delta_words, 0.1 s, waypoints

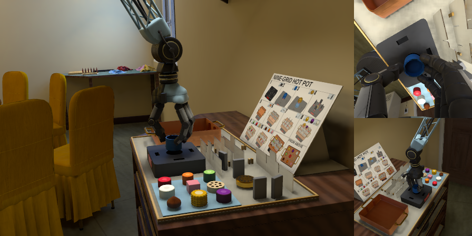R -28 315 1104, 2 100 -1, 95 -2 -30, 49, tips 0 -34 175, 30 24 177, 0 37 179, -30 23 177. Camera 424, -1 23 97, 100 4 0

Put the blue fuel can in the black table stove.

R down 6 tipaway 0 close 14t500509498i500499500m500486497r500500500
